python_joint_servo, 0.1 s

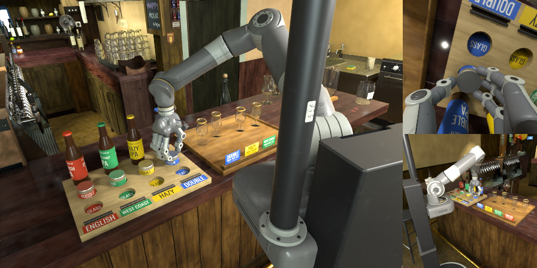R joints 13 56 60 101 -75 70 -73, 545 272 70, 0 0 -100, -54 84 0, 54, tips 0 -41 176, 30 22 178, 0 36 178, -30 19 178. Torso joints 988. Base. Camera -376 403 622, 85 -25 -46, -29 -95 -4
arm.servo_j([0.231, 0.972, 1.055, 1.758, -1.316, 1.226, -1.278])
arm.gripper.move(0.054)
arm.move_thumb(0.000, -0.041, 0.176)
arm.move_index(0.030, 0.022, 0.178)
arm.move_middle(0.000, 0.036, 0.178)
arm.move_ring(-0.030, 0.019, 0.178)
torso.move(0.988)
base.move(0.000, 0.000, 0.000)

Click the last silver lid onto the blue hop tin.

arm.servo_j([0.230, 0.975, 1.052, 1.757, -1.318, 1.224, -1.277])
arm.gripper.move(0.039)
arm.move_thumb(0.000, -0.031, 0.174)
arm.move_index(0.030, 0.017, 0.177)
arm.move_middle(0.000, 0.031, 0.177)
arm.move_ring(-0.030, 0.015, 0.177)
base.move(0.000, 0.000, 0.001)
